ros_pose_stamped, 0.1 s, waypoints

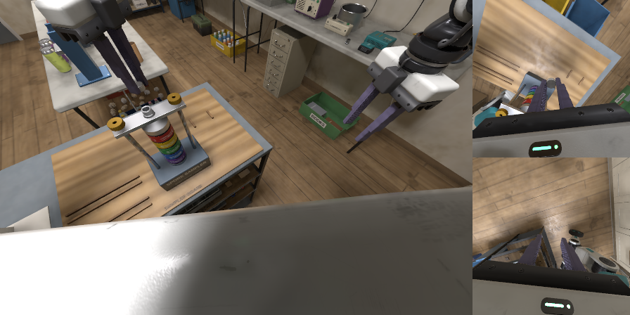R 378 -350 161, 0 0 -100, -100 -8 0, 50. L 509 200 237, 0 0 -100, 93 -37 0, 24. Base. Head -6 60. Camera 136 -7 484, 49 -5 -87, -10 -99 0
right_pose: {position: {x: 0.3778, y: -0.3496, z: 0.1613}, orientation: {x: 0.735, y: -0.678, z: -0.001, w: 0.001}}
right_gripper: {position: 0.0503}
left_pose: {position: {x: 0.5088, y: 0.2002, z: 0.2366}, orientation: {x: 0.827, y: 0.562, z: 0.002, w: 0.002}}
left_gripper: {position: 0.0238}
base: {forward: 0.0000, left: 0.0000, turn_left: 0.000}
head: {pan: -0.101, tilt: 1.051}

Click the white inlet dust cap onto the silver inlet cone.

right_pose: {position: {x: 0.3780, y: -0.3493, z: 0.1617}, orientation: {x: 0.735, y: -0.678, z: 0.001, w: 0.004}}
left_pose: {position: {x: 0.4766, y: 0.1885, z: 0.2962}, orientation: {x: 0.828, y: 0.561, z: 0.000, w: 0.000}}
left_gripper: {position: 0.0160}
head: {pan: -0.098, tilt: 1.044}
